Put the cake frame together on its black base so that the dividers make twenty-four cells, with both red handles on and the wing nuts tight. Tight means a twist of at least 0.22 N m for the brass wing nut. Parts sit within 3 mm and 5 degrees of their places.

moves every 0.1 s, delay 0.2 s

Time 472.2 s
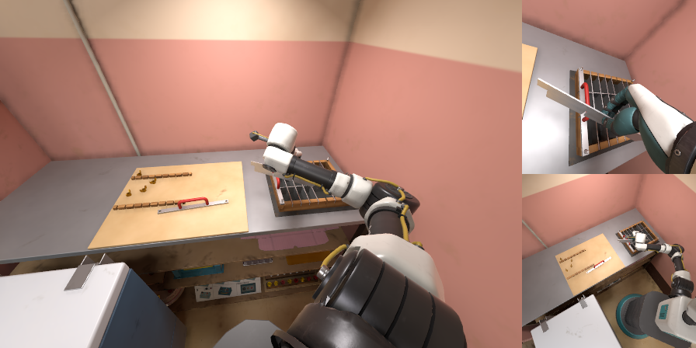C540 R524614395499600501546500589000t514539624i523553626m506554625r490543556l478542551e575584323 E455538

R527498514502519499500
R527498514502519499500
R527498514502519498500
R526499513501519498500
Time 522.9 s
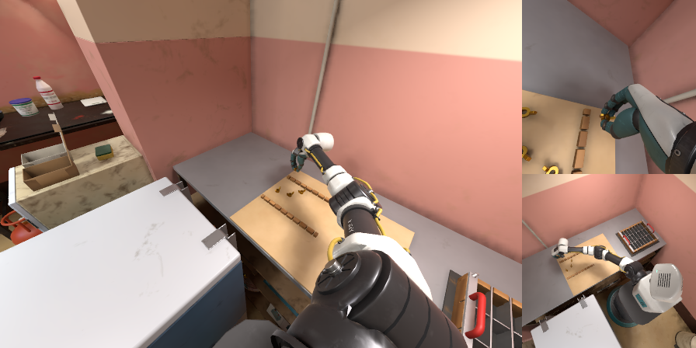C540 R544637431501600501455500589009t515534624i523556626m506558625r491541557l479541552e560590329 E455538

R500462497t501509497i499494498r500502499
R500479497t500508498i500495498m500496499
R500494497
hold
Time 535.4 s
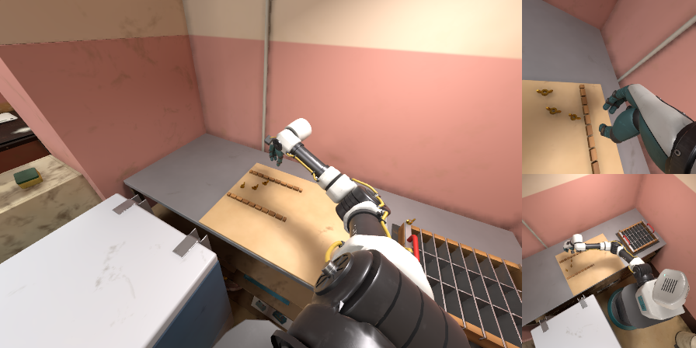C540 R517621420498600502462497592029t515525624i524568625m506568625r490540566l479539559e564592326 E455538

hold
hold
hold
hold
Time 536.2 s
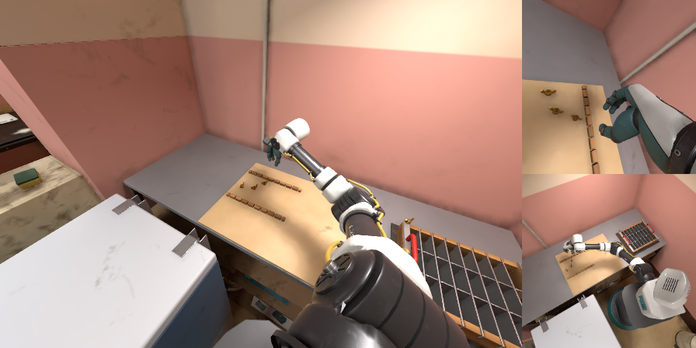C540 R513621419498600502455498589029t515525624i524568625m506568625r490540566l479539559e561593327 E455538

R461497491499479499500
R462498492500480500500
R462500491500480500500
R462502491500480499500
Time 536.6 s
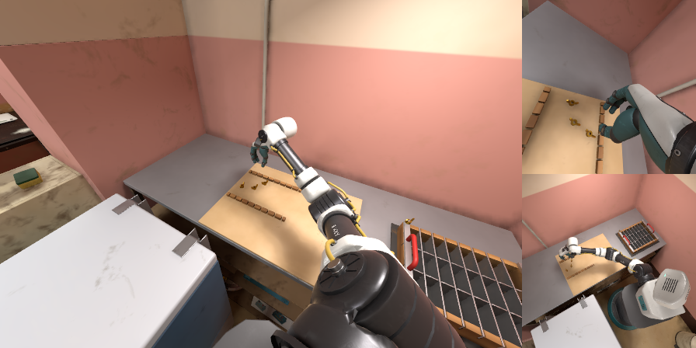C540 R497621416499600500431499573029t515525624i524568625m506568625r490540566l479539559e548598329 E455538

R466511492500482499500
R473522493500486500500
R484531495500491500500
R494534497
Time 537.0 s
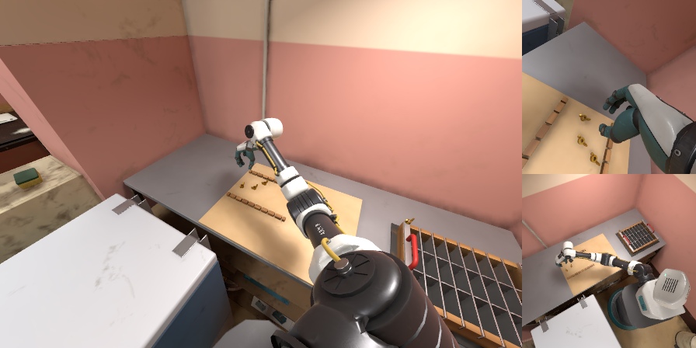C540 R483625413500600500415500552029t515525624i524568625m506568625r490540566l479539559e533600331 E455538

R500535498
R501532498
R500520498
hold
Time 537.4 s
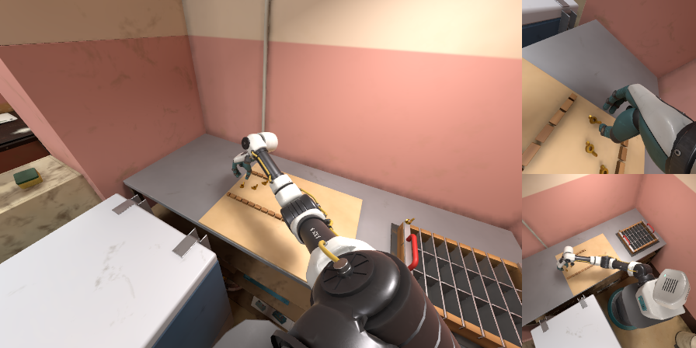C540 R480639412500600500412500547029t515525624i524568625m506568625r490540566l479539559e529603329 E455538

R500498499
hold
hold
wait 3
R497503497
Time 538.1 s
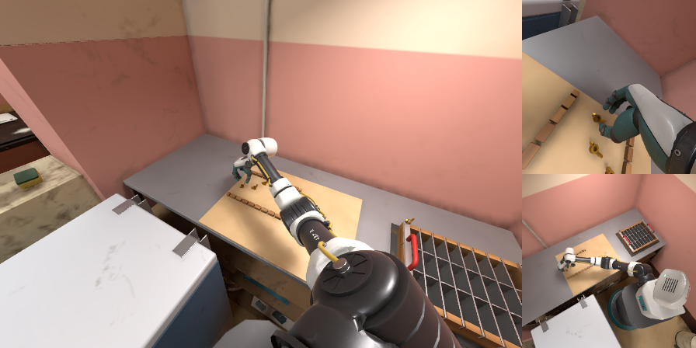C540 R480643413500600500412500547029t515525624i524568625m506568625r490540566l479539559e528605328 E455538

R495509496
R496513496
R499512498
R500511499
R500510498
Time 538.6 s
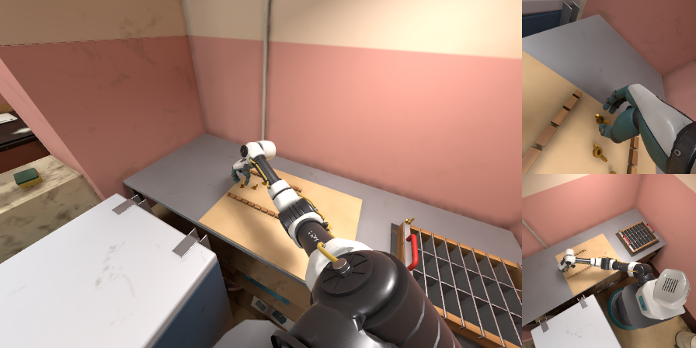C540 R479646412500600500412500547029t515525624i524568625m506568625r490540566l479539559e527606327 E455538

R500506498
hold
hold
Rt500505500i500495500m500495500
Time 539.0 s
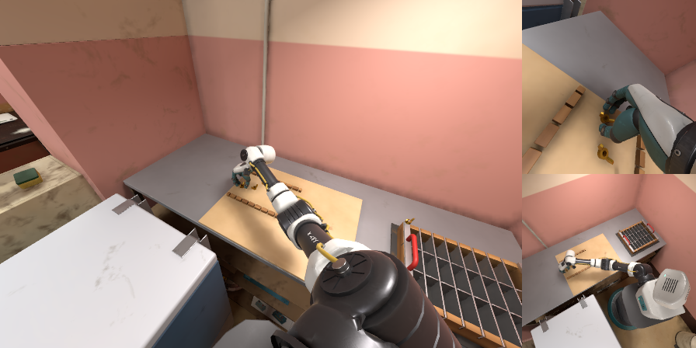C540 R479651412500600500412500547029t515525624i524568625m506568625r490540566l479539559e526606327 E455538

hold
Rt500505500i500495500m500495500
Rt500505500i500495500m500495500
Rt500505500i500495500m500495500
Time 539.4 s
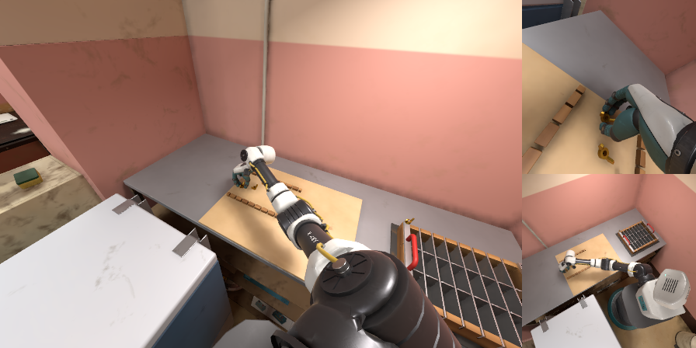C540 R479651412500600500412500547021t515528624i524564625m506564625r490540566l479539559e526606327 E455538

Rt500505500i499495500m500495500
Rt500506500i499494500m500495500
Rt500501500i500496500m500497500
Rt500506498i500498499m500499499
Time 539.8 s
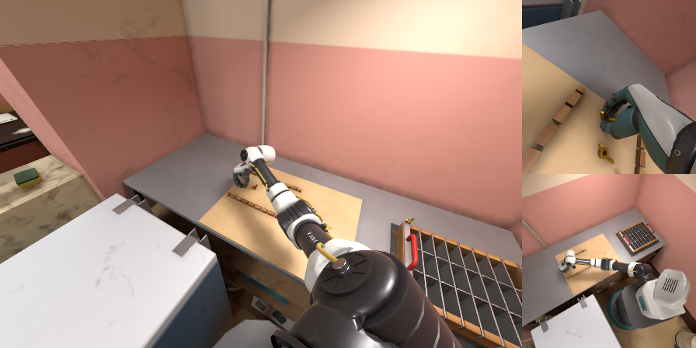C540 R479651412500600500412500547012t515532625i524558626m506559626r490540566l479539559e526606327 E455538

Rt501511496i499497498m500497498r500501498l500500498
Rt501515495i499496497m500496497r500500497l501500497
Rt501513496i499495498m500495497r500500497
Ri499493498m499494497r500500497l501501498
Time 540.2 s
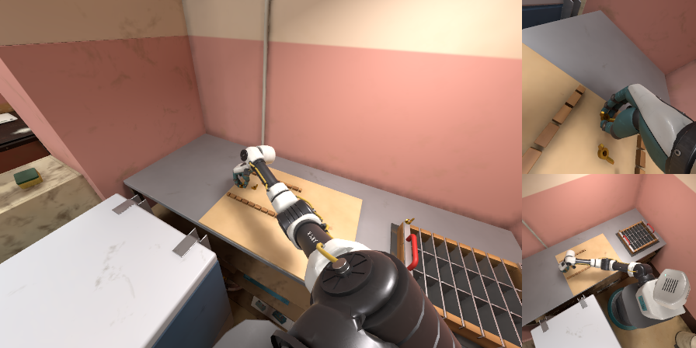C540 R479651412500600500412500547010t515533624i524558625m506558625r490541564l479539558e526606327 E455538

Rr500500497l500500498
Rr500500497l500500498
hold
R500494498m500495498r500501497l500501498
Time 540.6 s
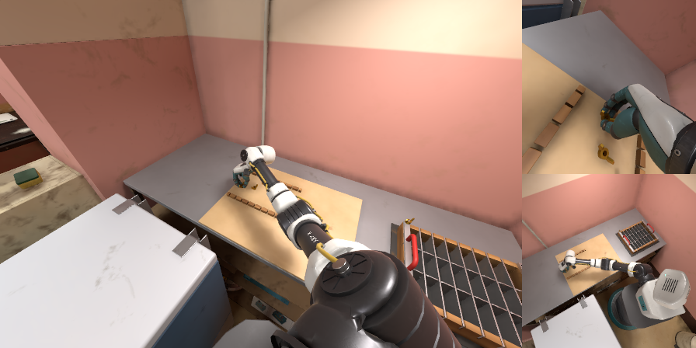C540 R479651412500600500412500547009t515534624i525557625m506558625r490540561l479540555e526606327 E455538

R500487498
R500477499
R500468499i498494498r499501498l500501498
R499460499
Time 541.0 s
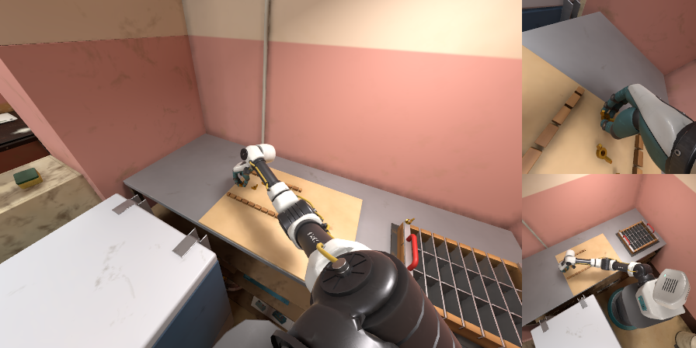C540 R479648412500600500412500548009t515534624i525557625m506558625r491541558l479541553e527606327 E455538

R500455498
R500452498r500502499
R500451498
R500461499
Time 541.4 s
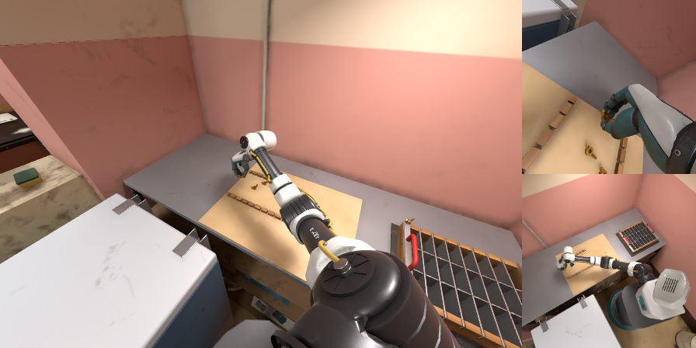C540 R479633412500600500412500548009t515534624i524557625m506558625r490542556l478541551e528603329 E455538

R500479499
R500494498
hold
hold
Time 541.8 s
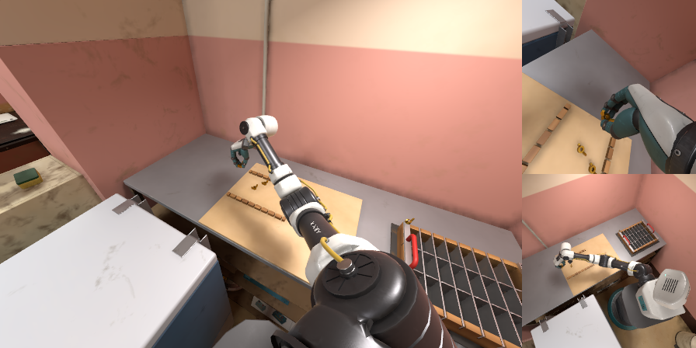C540 R479621412500600500412500547009t515534624i524557625m506557625r490543556l478541551e528599332 E455538

B499500498
B495500490
B490501478
B484502466
B479503456
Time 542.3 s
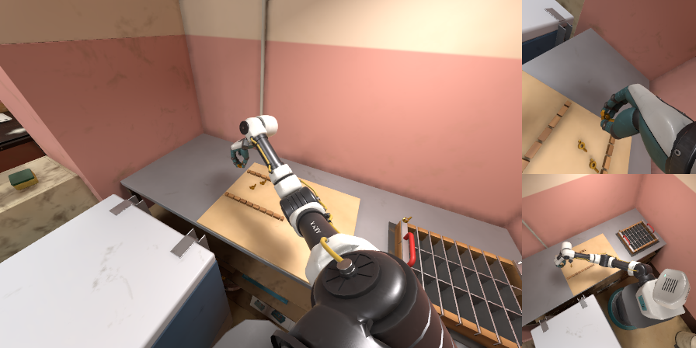C540 R479621412500600500412500547009t515534624i524557625m506558625r490543556l478541551e528599332 E455538

B474503446
B471504438
B467505431
B465505426
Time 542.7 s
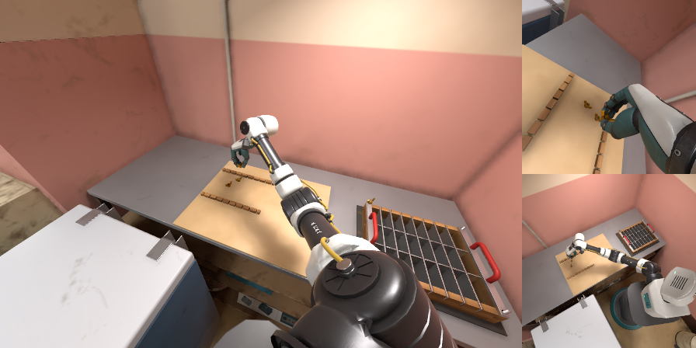C540 R479621411500600500412500547009t515534624i524557625m506557625r490543556l478541551e525599333 E455538

B464505423
B463506420
B462506419
B463506421
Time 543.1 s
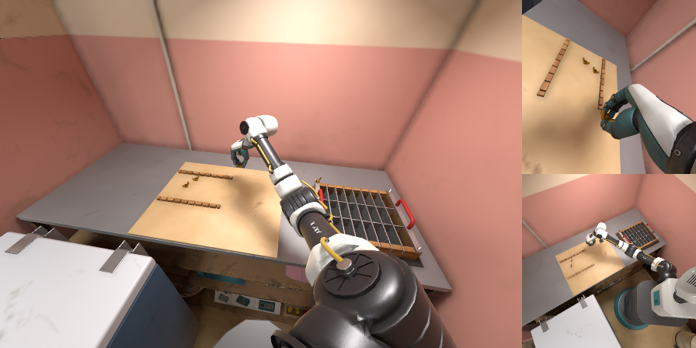C540 R479621412500600500412500547009t515534624i524557625m506557625r490543556l478541551e523599334 E455538

B465505426
B467505431
B470504437
B475504446
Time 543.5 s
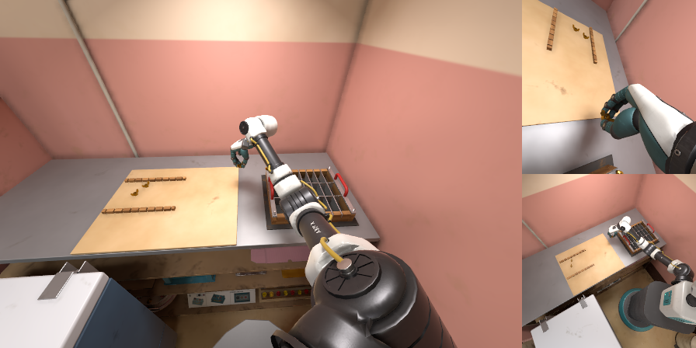C540 R478621412500600500412500547009t515534624i524557625m506557625r490543556l478541551e523599334 E455538

B480503456
B484502466
B489501477
B495500488
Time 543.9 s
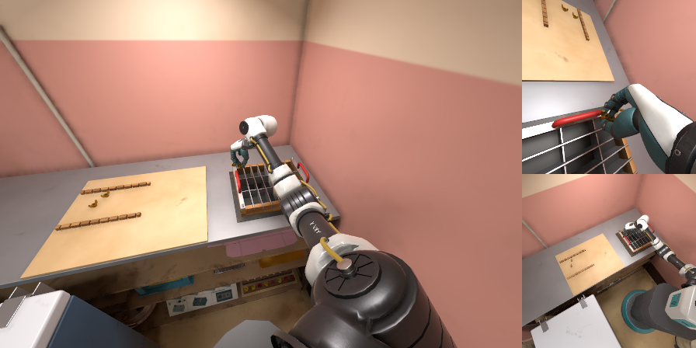C539 R478621412500600500412499547009t515534624i524557625m506557625r490543556l478541551e525599334 E454538

hold
R498499501500500499500t500511497i498493497
R498499500
hold
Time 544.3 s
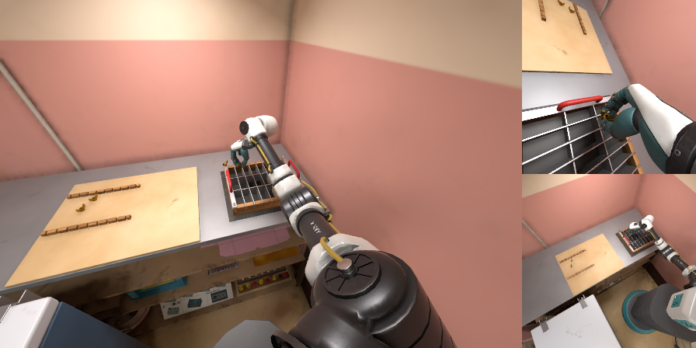C540 R478621412500600500412500547009t515534624i524557625m506557625r490543556l478541551e528599332 E455538

hold
hold
hold
hold
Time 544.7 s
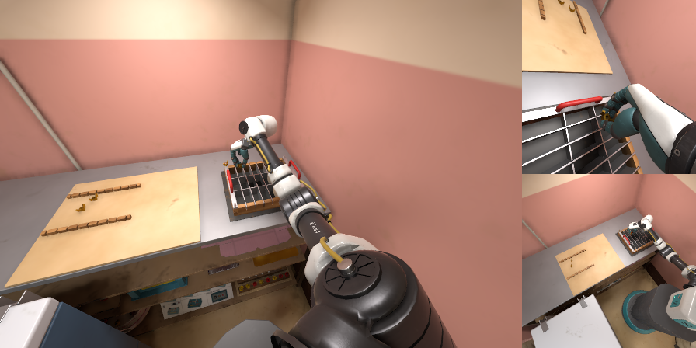C540 R479621412500600500412500547009t515534624i523557625m506557625r490543556l478541551e528599332 E455538

hold
hold
R499498478500502501500
R498498457500503502500
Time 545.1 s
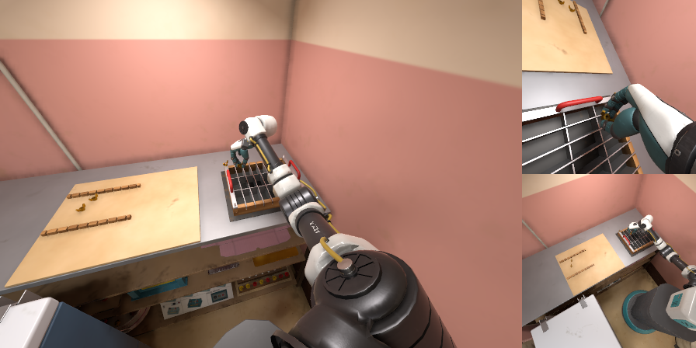C540 R479621412500600500412500547009t515534624i523557625m506557625r490543556l478541551e527599332 E455538

R497498444500503502500
R496497443499503502500
R495498444499504502500
R495500445498504502500
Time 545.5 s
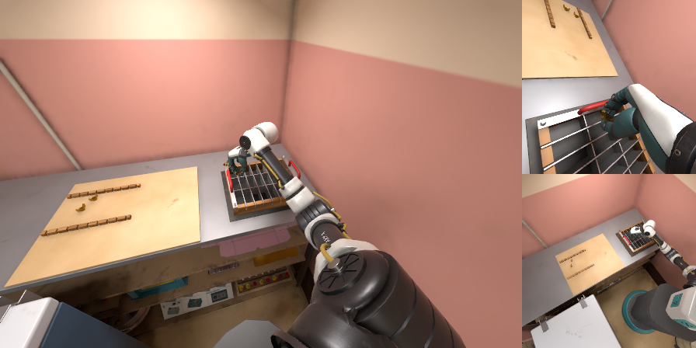C540 R477621396498600501414498551009t515534624i523557625m506557625r490543556l478541551e539605327 E455538

R496506451499503502500
R497512462499502501500
R498520476499502501500
R498523490
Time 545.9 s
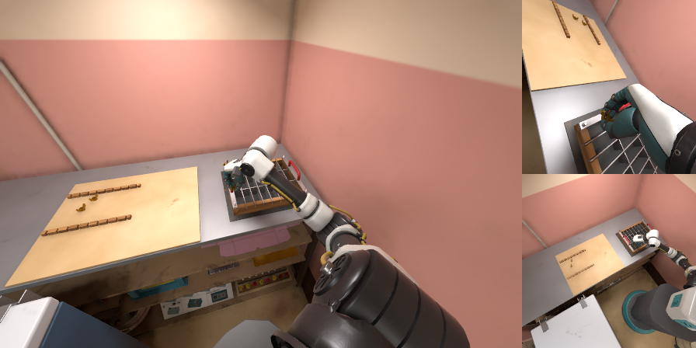C540 R476623376496600500417496555009t515534624i523557625m506557625r490543556l478541551e554609319 E455538

R499517498
hold
hold
hold
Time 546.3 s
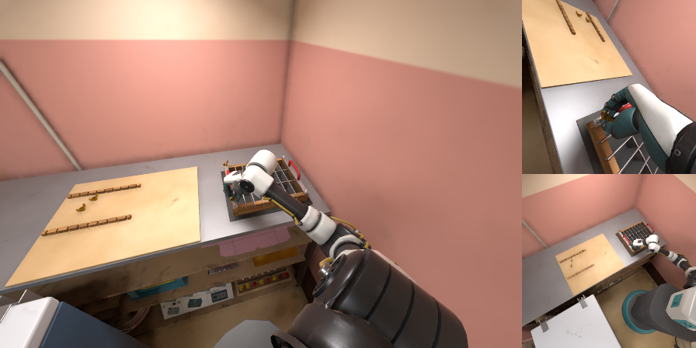C540 R475630372495600499417496556009t515534624i523557625m506557625r490543556l478541551e556614313 E455538

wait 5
R499499499
hold
hold
Rt500511497m501496499
hold
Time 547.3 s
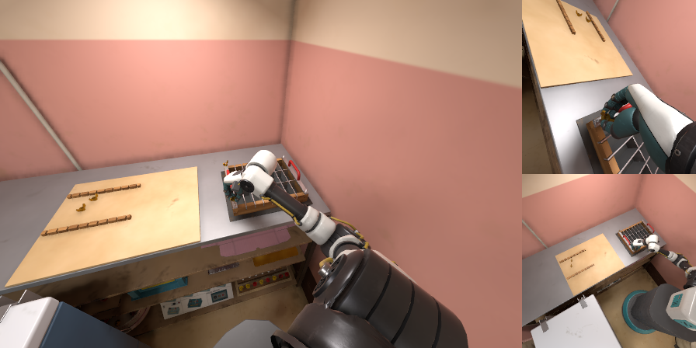C540 R475631372495600499417496556009t515534624i523557625m506557625r490543556l478541551e556614313 E455538

hold
R499504499501500498500
R499509498501500496500
R498507498500500496500
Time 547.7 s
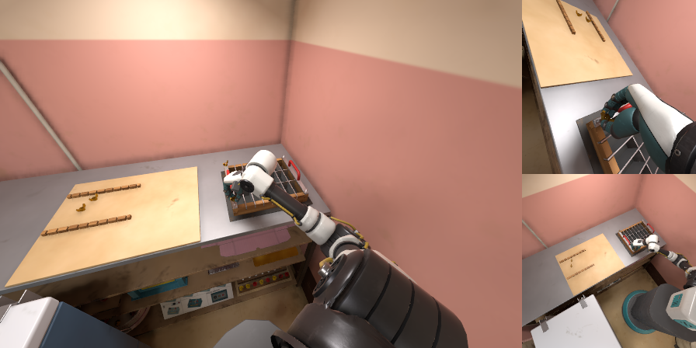C540 R475631372495600499417496556009t514534624i523557625m507558625r490543556l478541551e556614313 E455538

R499502499
hold
hold
hold
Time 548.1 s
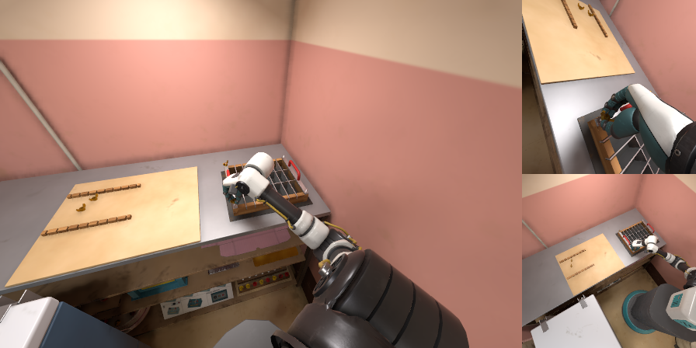C540 R475633372499600499417500556009t514534624i523557625m507558625r490543556l478541551e551618311 E455538

hold
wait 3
R499499498503500499500
R498500498505500498500
R498500497504500498500
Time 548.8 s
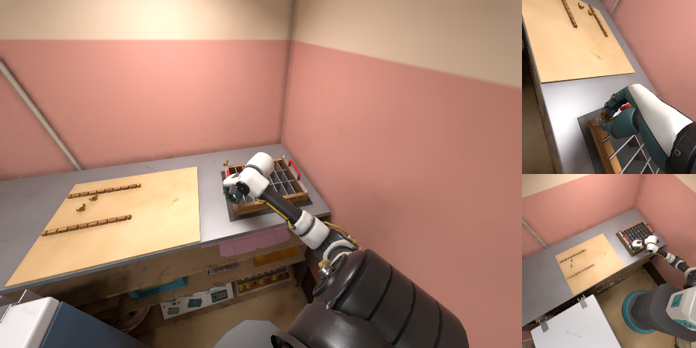C540 R475634372499600499417500556009t514534624i523557625m507558625r490543556l478541551e551618311 E455538

hold
R500499498
R501500498i499494498m499495497
R501500499
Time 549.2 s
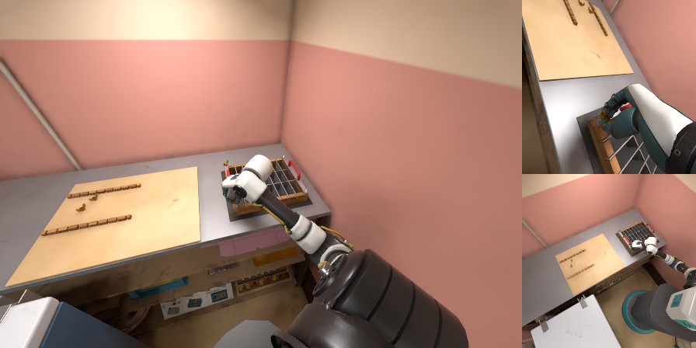C540 R475634372501600504417499556009t514534624i523557625m507558625r490543556l478541551e549620309 E455538

R500499500
R499499500
R498499500
R498502499
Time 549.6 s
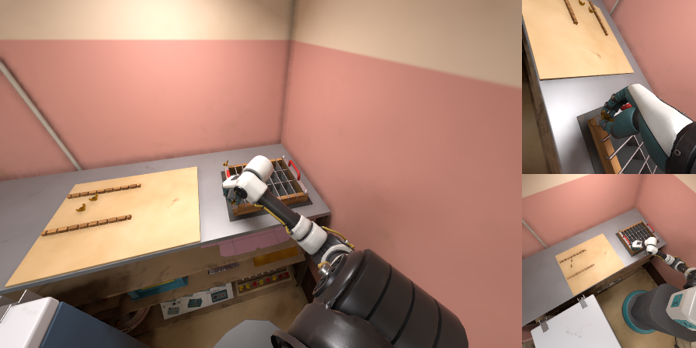C540 R475635371501600504417499556009t514534624i524557625m506557625r490543556l478541551e550620309 E455538

R499503499
R499505499
R500505499
hold
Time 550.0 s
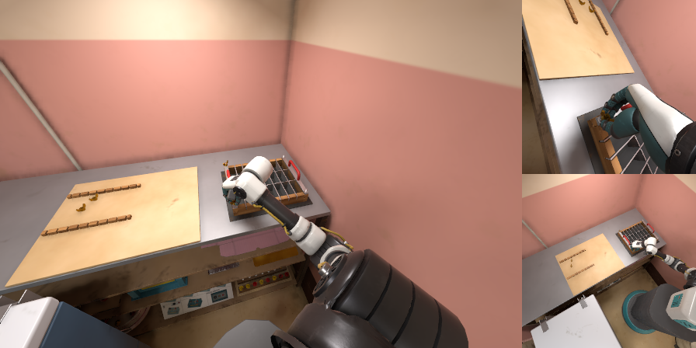C540 R475636372501600504417499556009t514534624i524557625m506557624r490543556l478541551e549621309 E455538

hold
hold
hold
Rt501512496
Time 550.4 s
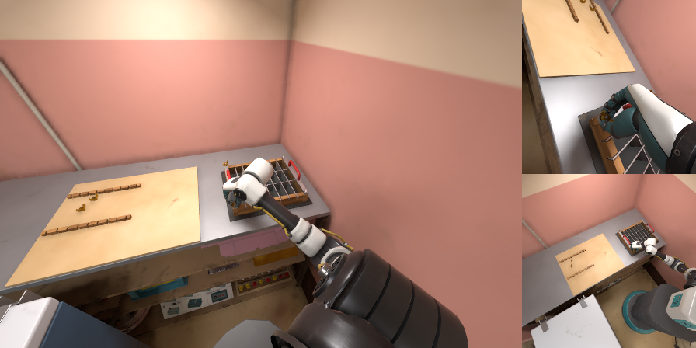C540 R475637372501600504417499556009t514534624i524557625m506557625r490543556l478541551e549621308 E455538

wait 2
Rt501506498i499497499m500498499
Rt500500501i500499500m500499500
Rt500498500i500502500m500502500
Rt500496500i500504500m500504500
Rt500492499i500511500m500510500r500499502l500499501
Rr500496504l501497503
Rt501496500r500499505l501498505
Rr500499503
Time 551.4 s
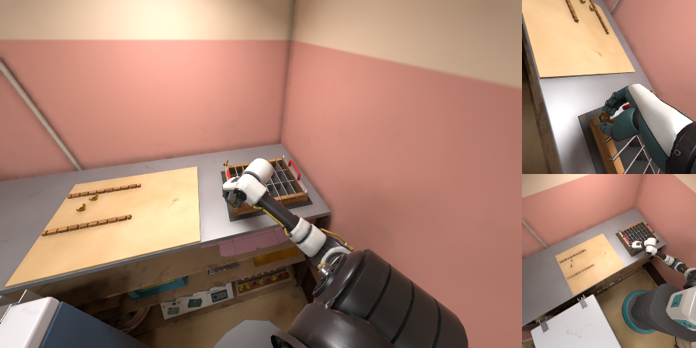C540 R475637372501600504417499556023t514527624i524565625m506565625r490542557l478541552e549621308 E455538

R499494499t501501500r500501504l500500502
R499486499t500501500l500500502
R499471499r500500503
R500455499l500500502
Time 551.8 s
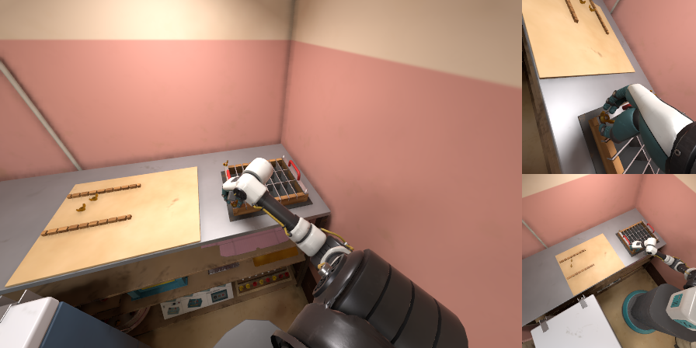C540 R475636372501600504417499556029t515525624i524568625m506568625r490541562l479539556e549621308 E455538

R500456498r500500502
R500475498r500500502l501500502
Rr500499501
Rr500499501
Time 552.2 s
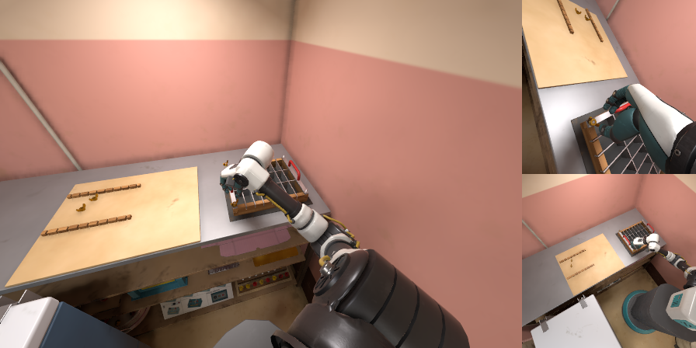C540 R475621371501600504417499556028t515525624i524568625m506568625r490541565l478539558e550615315 E455538

hold
R499498499
B503499506
B508499518
B515498532
B520497543
